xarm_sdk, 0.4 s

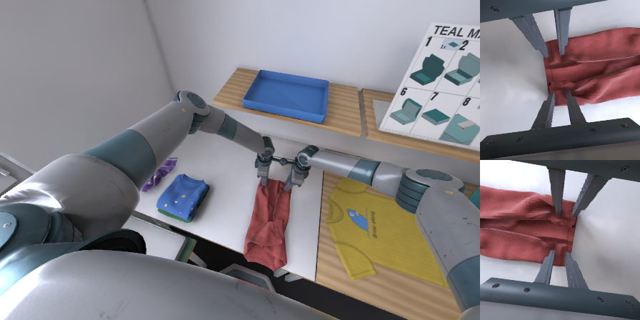R 627 -68 798, 0 13 -99, 100 5 0, 27. L 622 47 798, 1 -12 -99, -100 -5 -1, 28. Base. Head 18 52. Camera 128 23 1594, 58 19 -79, 31 -95 0
right.set_servo_cartesian([627.2, -68.3, 797.8, 179.8, -7.2, 93.1])
right.set_gripper_position(180)
left.set_servo_cartesian([621.6, 46.6, 798.4, -179.5, -6.7, -87.2])
left.set_gripper_position(188)
base.move(0.0, 0.0, 0.0)
head.move(18.1, 52.1)

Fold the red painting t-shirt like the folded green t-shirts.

right.set_servo_cartesian([619.1, -69.3, 794.7, 180.1, -7.3, 93.1])
left.set_servo_cartesian([613.7, 50.6, 795.3, -179.9, -6.6, -87.2])
